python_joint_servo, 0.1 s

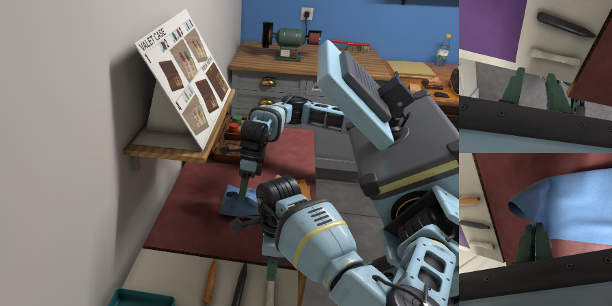R joints 121 29 -82 102 -89 71 -113, 527 -16 85, 11 43 -90, 11 -90 -42, 4. L joints 154 67 -103 122 108 -98 54, 416 321 152, -1 1 -100, 1 -100 -1, 34. Torso joints 309. Base. Camera 430 918 818, 13 -84 -52, -99 -16 2
right.servo_j([2.105, 0.506, -1.423, 1.777, -1.559, 1.246, -1.969])
right.gripper.move(0.004)
left.servo_j([2.686, 1.177, -1.803, 2.127, 1.882, -1.703, 0.951])
left.gripper.move(0.034)
torso.move(0.309)
base.move(0.000, 0.000, 0.000)

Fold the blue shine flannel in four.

right.servo_j([2.013, 0.667, -1.333, 1.809, -1.445, 1.168, -2.146])
right.gripper.move(0.000)
